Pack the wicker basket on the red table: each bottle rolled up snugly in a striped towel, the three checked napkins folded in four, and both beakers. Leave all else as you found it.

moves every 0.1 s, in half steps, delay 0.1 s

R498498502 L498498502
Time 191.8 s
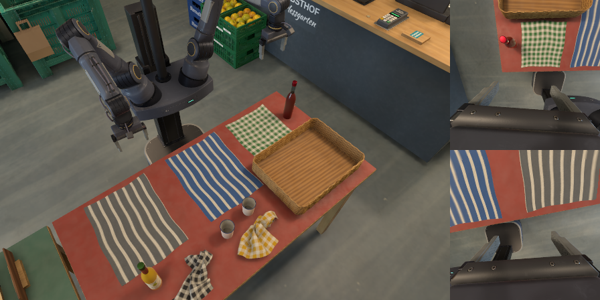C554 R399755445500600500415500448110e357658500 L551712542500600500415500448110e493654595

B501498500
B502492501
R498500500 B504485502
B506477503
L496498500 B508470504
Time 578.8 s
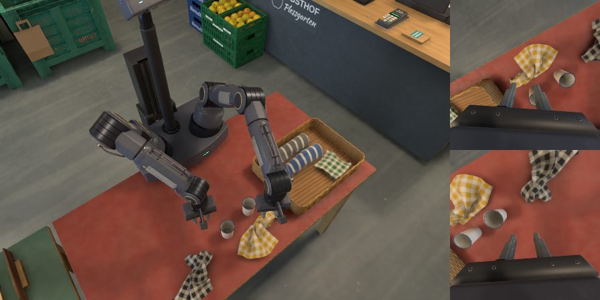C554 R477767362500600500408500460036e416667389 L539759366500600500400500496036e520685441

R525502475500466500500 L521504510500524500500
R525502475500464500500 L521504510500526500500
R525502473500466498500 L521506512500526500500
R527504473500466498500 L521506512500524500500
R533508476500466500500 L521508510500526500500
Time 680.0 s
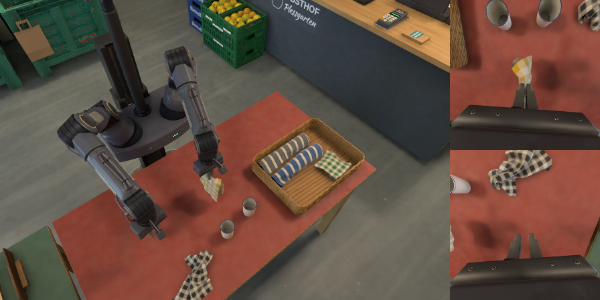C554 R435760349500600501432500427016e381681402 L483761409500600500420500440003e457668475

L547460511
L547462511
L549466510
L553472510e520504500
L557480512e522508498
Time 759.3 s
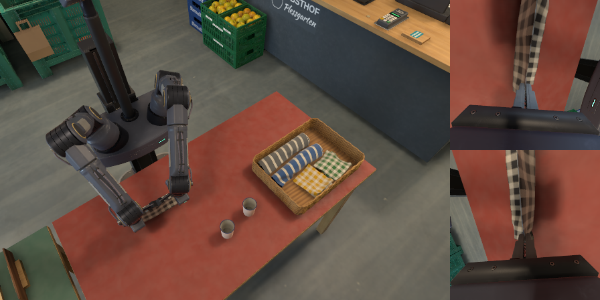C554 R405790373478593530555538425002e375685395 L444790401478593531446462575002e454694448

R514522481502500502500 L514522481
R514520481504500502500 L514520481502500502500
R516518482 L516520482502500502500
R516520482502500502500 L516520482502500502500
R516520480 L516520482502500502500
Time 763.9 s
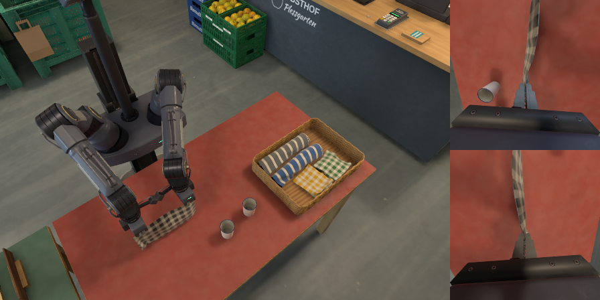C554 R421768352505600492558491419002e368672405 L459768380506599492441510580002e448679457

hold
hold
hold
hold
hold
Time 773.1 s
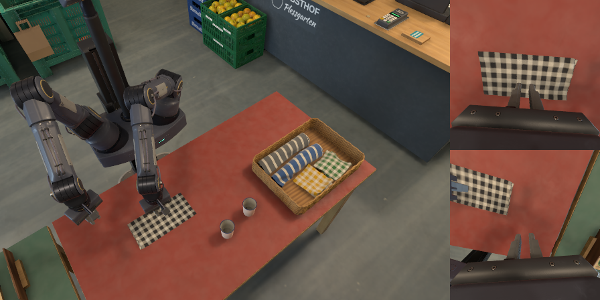C554 R377760361500600499444499417016e350658421 L430788381500600500418500442016e421689448

L500514502500500500540
L498520502500498500540
L498528502500498500540
L498532502500498500540
L498530502500498500540
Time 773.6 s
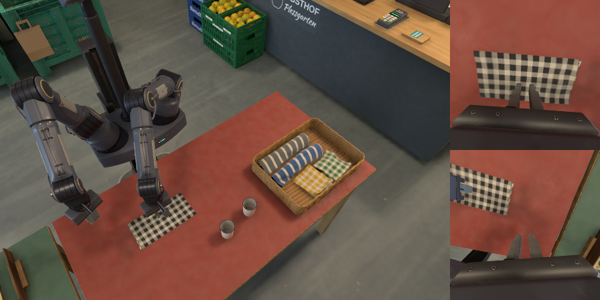C554 R377760361500600499444499417016e350658421 L429794381500600500419500441016e420693446

L498524502500498500540
L498516502500500500540
L500510502500500500535
hold
hold
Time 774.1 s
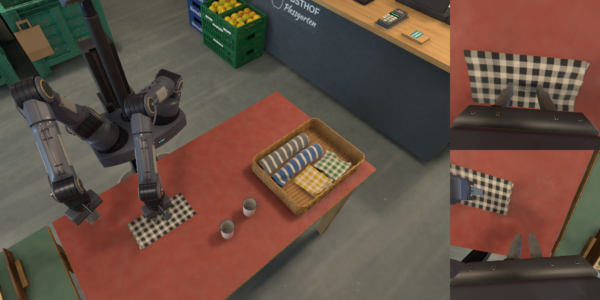C554 R377760361500600499444499417016e350658421 L429800381500600501420501441056e420696444

hold
hold
hold
hold
L500502502
L500506502498500502500
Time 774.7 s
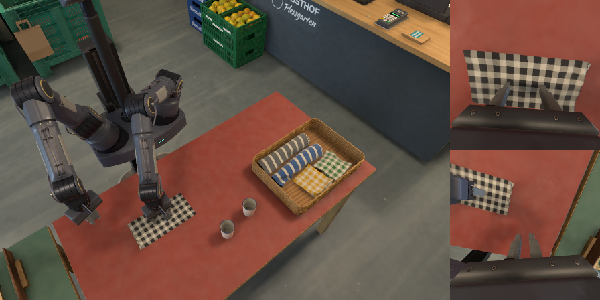C554 R377760361500600499444499417016e350658421 L429800381500600501420501441062e420696444

L500512502
L500514504
L500514504
L500508502
hold
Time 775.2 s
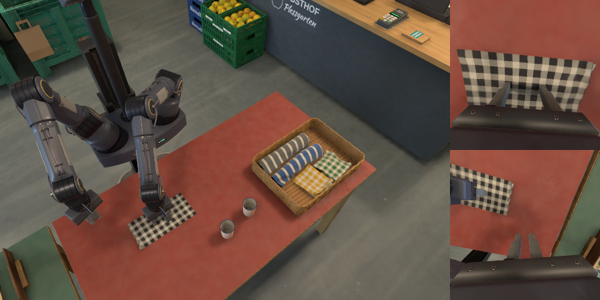C554 R377760361500600499444499417016e350658421 L429804381499600500420499441062e421698443

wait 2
L500500502
L500504502
L500506502
L500506502
L500508504
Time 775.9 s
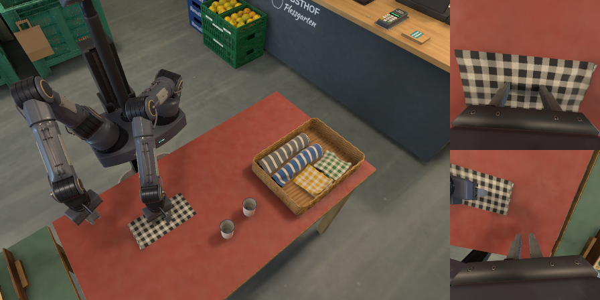C554 R377760361500600499444499417016e350658421 L429804381500600500420500441062e420698443

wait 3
L500506504500500500495
hold
hold
L502506504500500502495
hold
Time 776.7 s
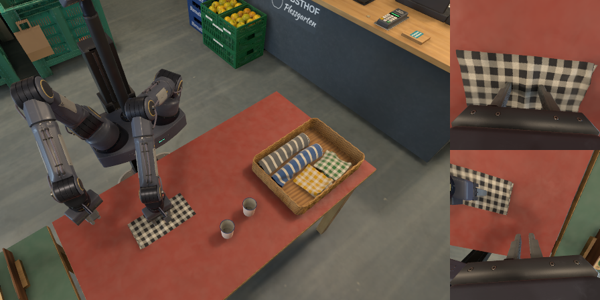C554 R377760361500600499444499417016e350658421 L429804380500600500419500441053e420698443

L502506504500500500495
hold
L500506504500500500495
hold
L500508504500500502495
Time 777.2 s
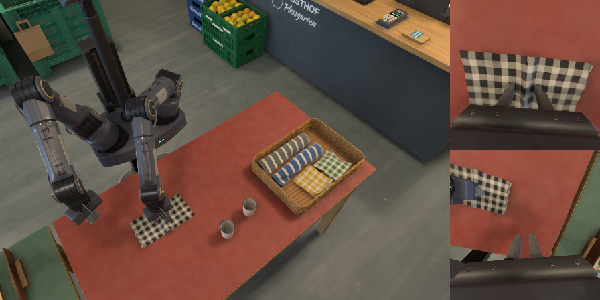C554 R377760361500600499444499417016e350658421 L429804381500600500420500441043e420699443

hold
L500506504500500500495
hold
L500506504500500500495
hold
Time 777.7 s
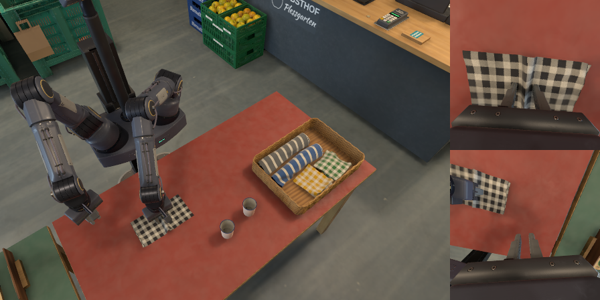C554 R377760361500600499444499417016e350658421 L429804381500600500420500441029e420699443

L500506504500500502495
hold
L500508504500500500495
hold
L500506504500500500495
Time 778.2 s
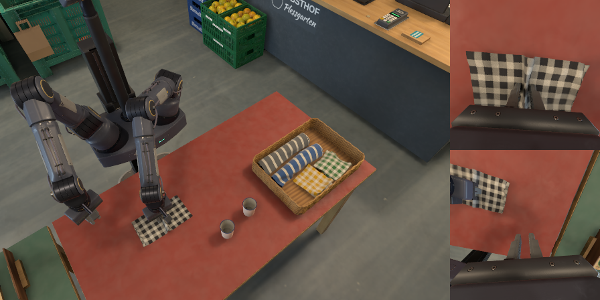C554 R377760361500600499444499417016e350658421 L429804381500600500420500441019e420699443

hold
L500506504500500500495
hold
L500506504500500500497
hold
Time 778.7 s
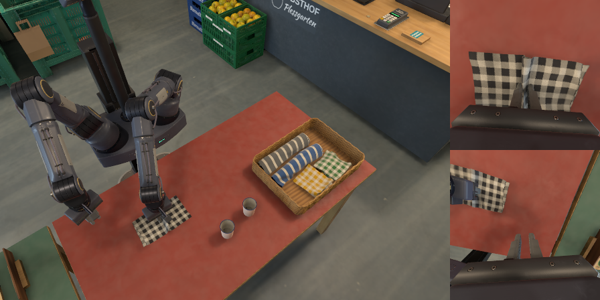C554 R377760361500600499444499417016e350658421 L429804380500600499420500441006e420698443

L502508504500500500497
hold
hold
hold
L501506506
L501506506500500500505
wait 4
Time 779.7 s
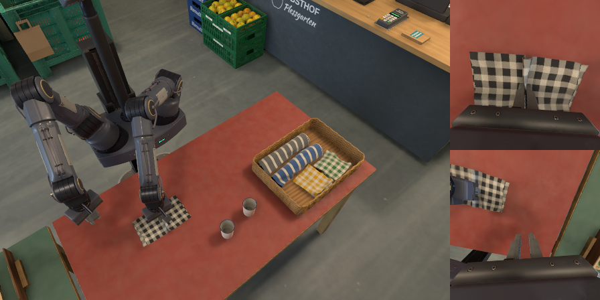C554 R377760361500600499444499417016e350658421 L429804380500600499420499441003e420698443

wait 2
L502498504
L501496506
L502488504
L502476504
L502466502502500500500
L500462502
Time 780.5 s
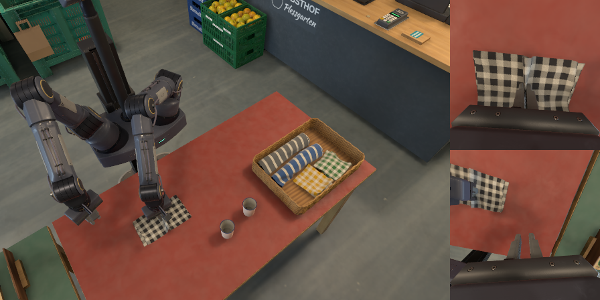C554 R377760361500600499444499417016e350658421 L429800381500600500420500441003e420696444

L500460502
L502460504
L502460504
L502460502
L502462502
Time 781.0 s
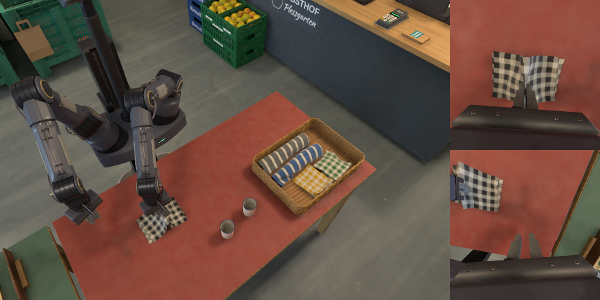C554 R377760361500600499444499417016e350658421 L429789381500600500420500441003e421690447

L504462502
L508462503
L510460503
L512462503
L512462503
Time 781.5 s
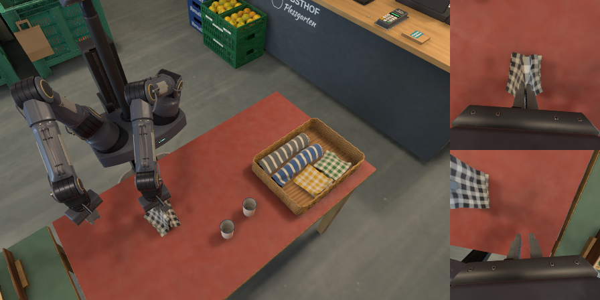C554 R377760361500600499444499417016e350658421 L431780381500600500420500441003e422686450

L511462505
L512462503
L512462503
L512464503
L510468503
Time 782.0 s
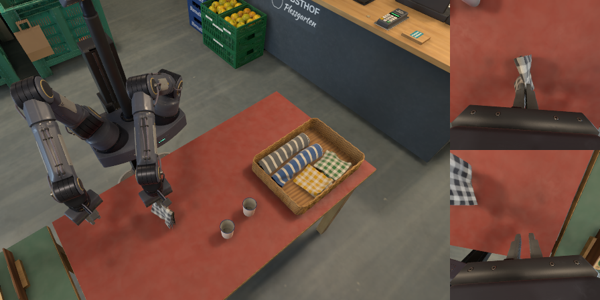C554 R377760361500600499444499417016e350658421 L434769381500600500420500441003e424681453

L508474503
L506480503
L504486502
hold
hold
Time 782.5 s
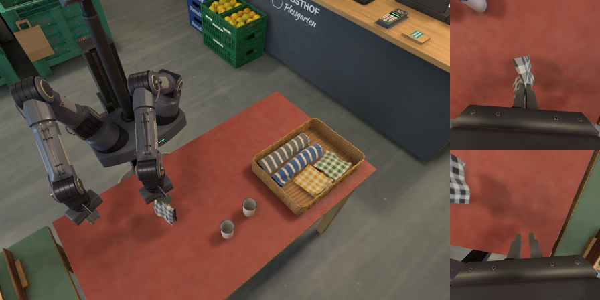C554 R377760361500600499444499417016e350658421 L435765381500600500420500441003e425679454

hold
hold
hold
L502498504
hold
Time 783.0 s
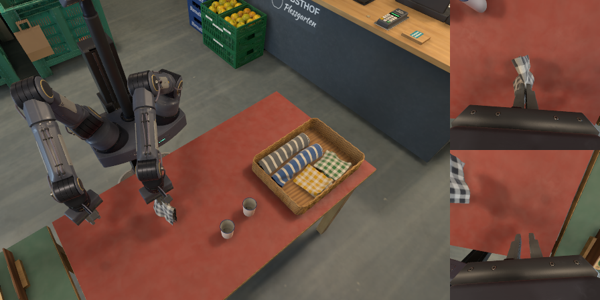C554 R377760361500600499444499417016e350658421 L435765381500600500420500441003e425679454

hold
L500498502
hold
hold
hold
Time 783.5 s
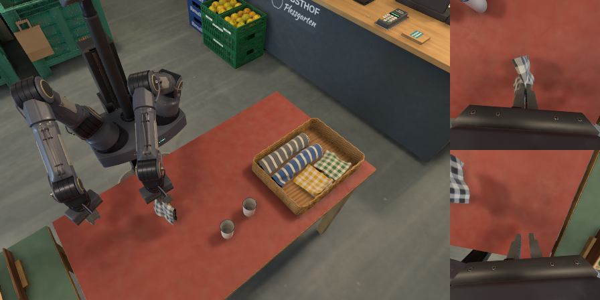C554 R377760361500600499444499417016e350658421 L435765381500600500420500441003e425679454

hold
L506494505
L513488508
L523480513
L530474515
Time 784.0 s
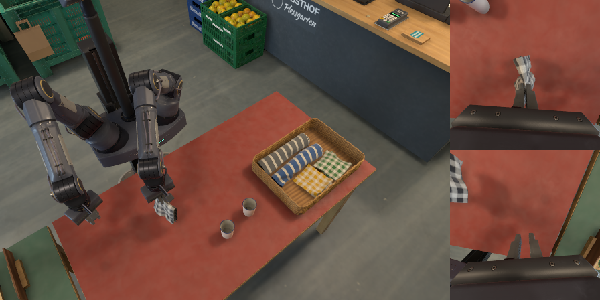C554 R377760361500600499444499417016e350658421 L437763382500600500420500441003e426679455

L540466517
L546462519
L548462521e519484514
L550462522e519486514
L552468522500502500500e523488513
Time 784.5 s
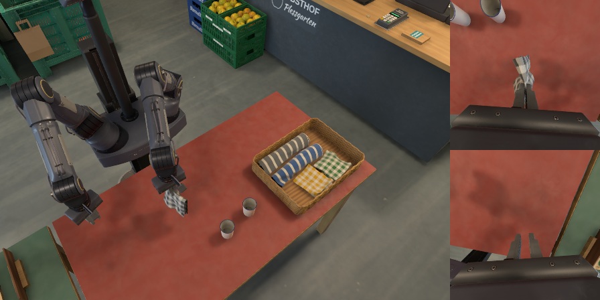C554 R377760361500600499444499417016e350658421 L449754387500600500420500441003e431674459

L554476522
L560484525
L562488525
L562494525
L560494525
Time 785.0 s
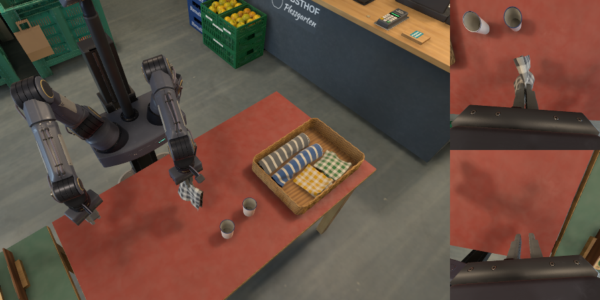C554 R377760361500600499444499417016e350658421 L466749393500600500419500441003e440670464

L562494525
L562494525
L560496523
L558496523
L552494522
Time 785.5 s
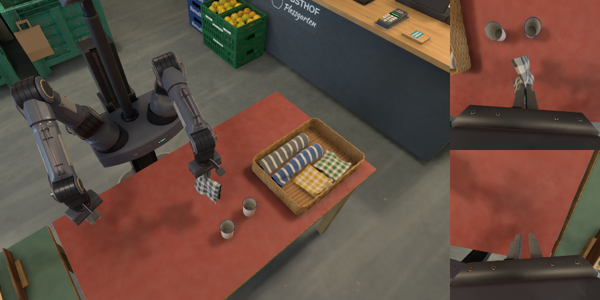C554 R378760361500600499444499417016e350658421 L483748399500600500419500441003e448670466

L544494519
L531496514
L521498510
L509498505
hold
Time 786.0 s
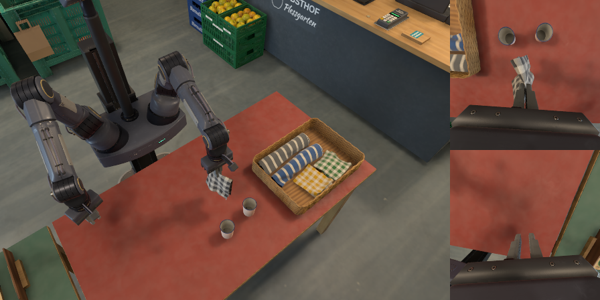C554 R378760361500600499444499417016e350658421 L491747402500600500419500441003e452670467

hold
hold
hold
hold
B503504500
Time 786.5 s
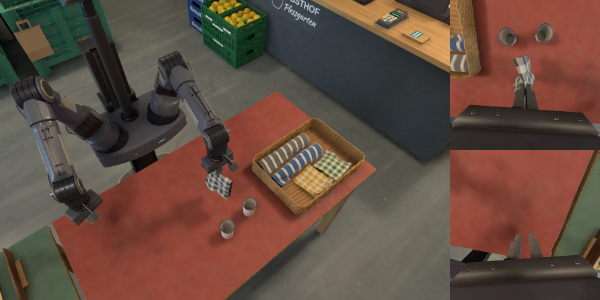C554 R378760361500600499444499417016e350658421 L491747402500600500419500441003e452670467

B508511500
B515520500
B521529500
B527536499
B531542499
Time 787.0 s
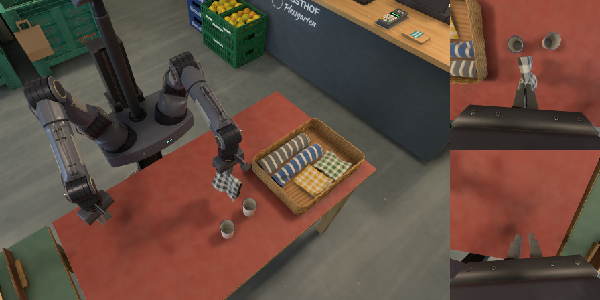C554 R393760361500600499444499417016e365658421 L506747402500600500419500441003e467670467

B535548500
B537552500
B538552500
B538552499
B537550499
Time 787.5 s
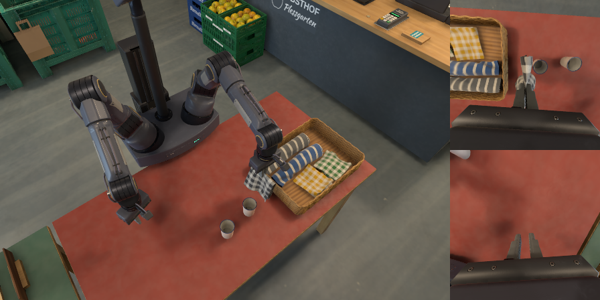C554 R427760361500600499444499417016e399658421 L540747401500600500419500441003e502670467

B534546500
B531542500
R500498502 B525535500
B520527500
B514519500
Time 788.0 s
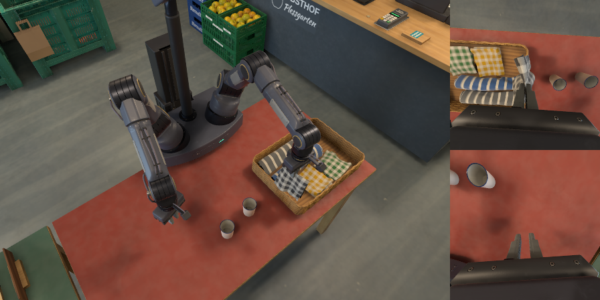C554 R453759361500600499444499417016e425658422 L566747402499600500419500442003e527670467

B507510500
hold
hold
hold
hold
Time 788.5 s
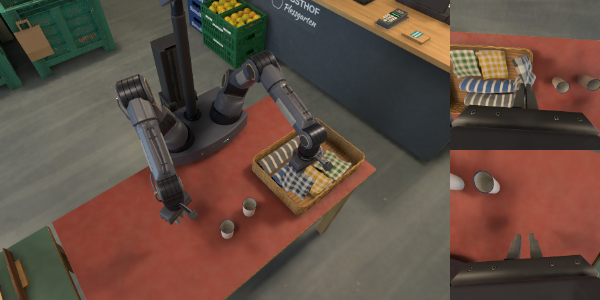C554 R456759361500600499444499417016e428658422 L569747401500600500419500442003e530670467

hold
hold
hold
hold
hold
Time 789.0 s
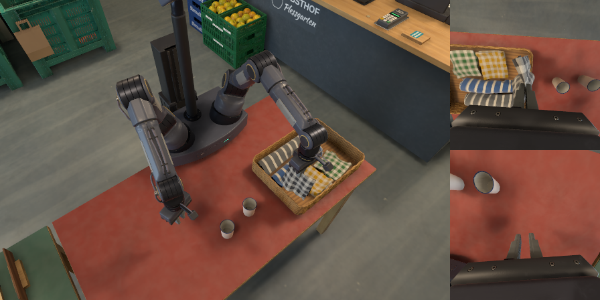C554 R456760361500600499444499417016e428658422 L569747401500600500419500442003e531670467

hold
hold
hold
hold
hold
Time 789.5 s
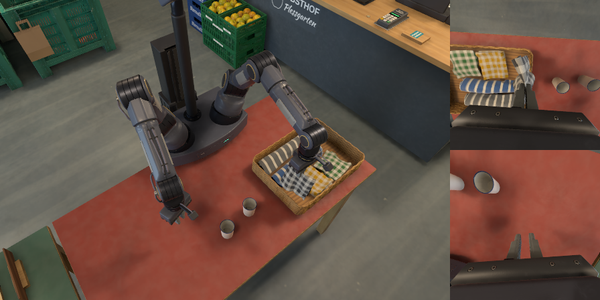C554 R456760361500600499444499417016e428658422 L569747401500600500419500442003e531670467

hold
hold
hold
hold
hold
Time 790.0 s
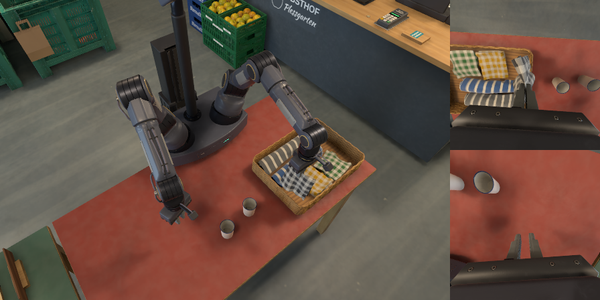C554 R456759361500600499444499417016e428658422 L569747401500600500419500442003e531670467

hold
L502502504
L503506506
L507512509
L509518509
L511524511
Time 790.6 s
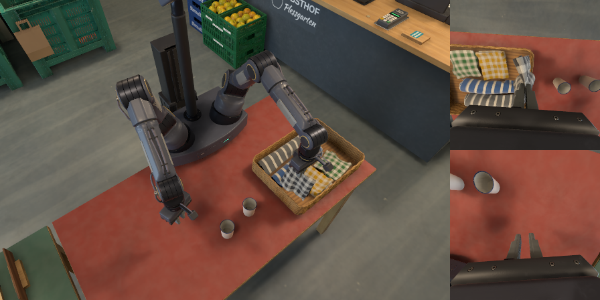C554 R456759361500600499444499417016e428658422 L570749402500600500419500441003e531670467

L513528513
L511528513
L509530511498500502500
L505530509
L503532506496500504500
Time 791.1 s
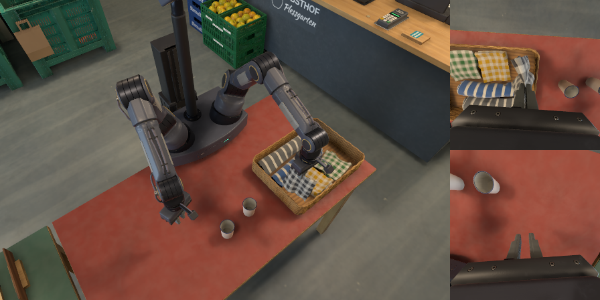C554 R456759361500600499444499417016e428658422 L573758405499600500419499441003e534672467

L500532502495500506500
L498532500495498508500
L496532500493500507500
L498532502493500507500
L500532504493500509500
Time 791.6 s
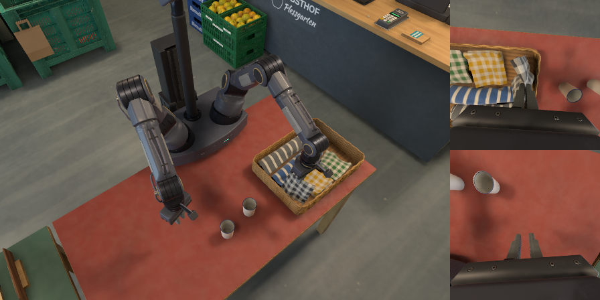C554 R456760361500600499444499417016e428658422 L573767405493600495419492442003e538674466

L502532504493500511500
L506530505490500513500
L507530507488500513500
L509528509488500513500
L509526509490500513500
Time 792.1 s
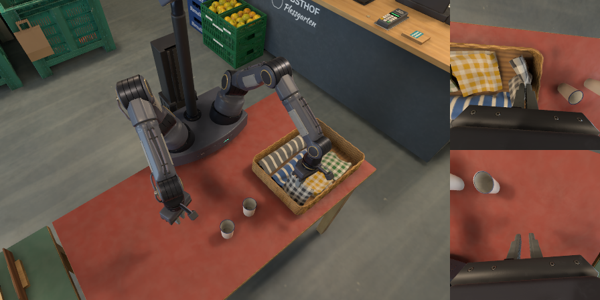C554 R456759361500600499444499417016e428658422 L574776406482598487421478443003e547677468

L511528511492500513500
L513528512493500511500
L515524512491500509500
L515524514493500509500
L515524514493500509500
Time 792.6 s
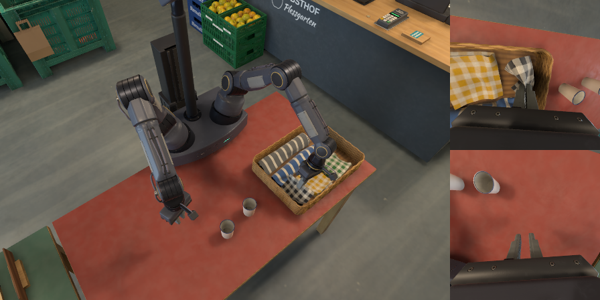C554 R456759361500600499444499417016e428658422 L577783408473594480424467445003e554681470

L516524516493500509500
L518522516493500507500
L519520514495500508500
L521520514495500508500
L520520516495500508500
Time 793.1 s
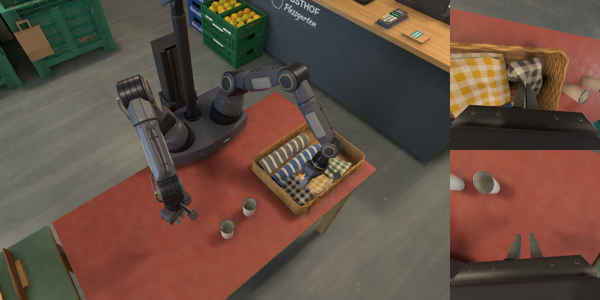C554 R456759361500600499444499417016e428658422 L583790412465590475427457447003e564688473

L518520518495500508500
L520518518495500506500
L519514514496500504500
L515512512e510516499
L509508509
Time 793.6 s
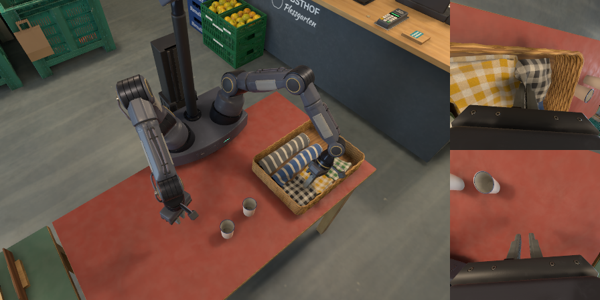C554 R456759361500600499444499417016e428658422 L588795415460587471429451449003e570693475

L505504507500500500500
L503500506
hold
L500498502
hold
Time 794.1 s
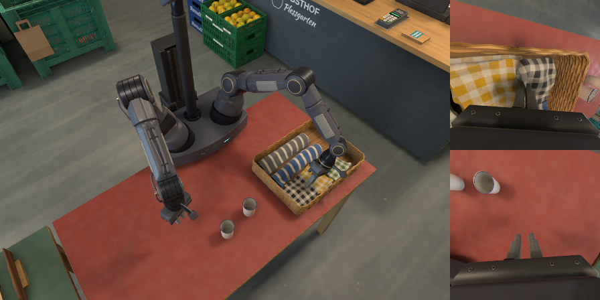C554 R456759361500600499444499417016e428658422 L589796417460587471430451449003e570694475

hold
hold
L500500502500500500514
hold
hold
L498498502
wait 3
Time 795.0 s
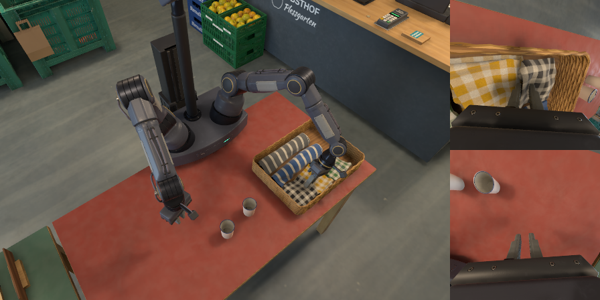C554 R456759361500600499444499417016e428658422 L589797417460587471430451449017e570694475

hold
L502498502
L506498505500500498500
L507498507502500496500
L511496509503500494500
L515496512505500492500
L517496514507500491500
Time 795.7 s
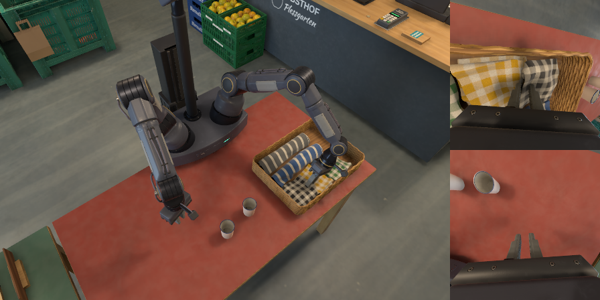C554 R456759361500600499444499417016e428658422 L592796419463589473428455448017e570693475

L518494516507500489500
L520492518510500487500
L518488516512500485500
L519480514512500483500
L517472514512500483500
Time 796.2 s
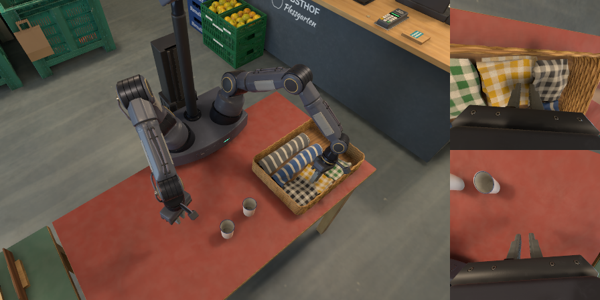C554 R456759361500600499444499417016e428658422 L597794422474595481423468445017e567690474

L513464512512500483500
L507458511510504483500
L503452510510508485500
L495450509508514487500
L487452507505520489500
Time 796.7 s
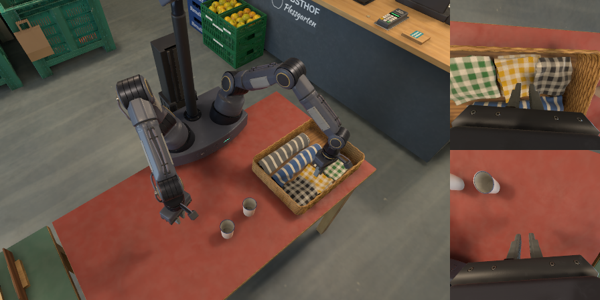C554 R456759361500600499444499417016e428658422 L600783425488599491417485445017e558682473

L481452506505526491500
L477452505503530492500
L475452507503532494500
L475452507503534494500
L475452505503534494500
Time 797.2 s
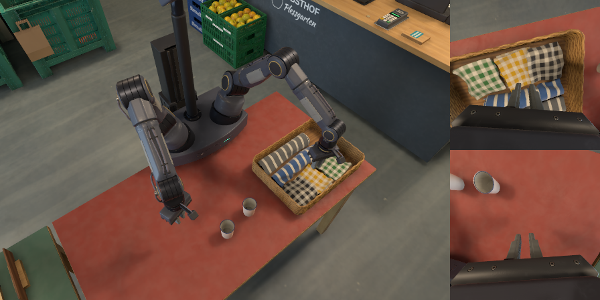C554 R456759361500600499444499417016e428658422 L594769427495600497404494472017e550672478

L477454505503532494500e474474515
L479460506501526494500e477478511
L481466506500522496500
L487474505502516496500
L492484503502510498500
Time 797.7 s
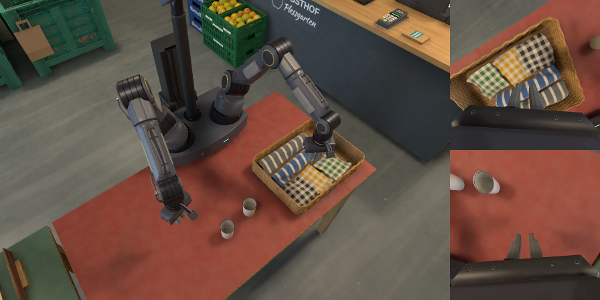C554 R456759361500600499444499417016e428658422 L589759428499600499400499496017e544666482

L496492502500506500500
hold
hold
hold
L488500497500504500540
L477500489500508500540
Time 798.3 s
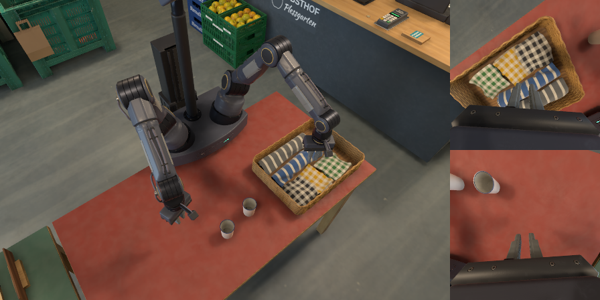C554 R456759361500600499444499417016e428658422 L588758428499600499400499499017e544665483

L462500482500514500540
L451502474500520500540
L436502465500526498540
L424502459500532498540
L420504459500534500540
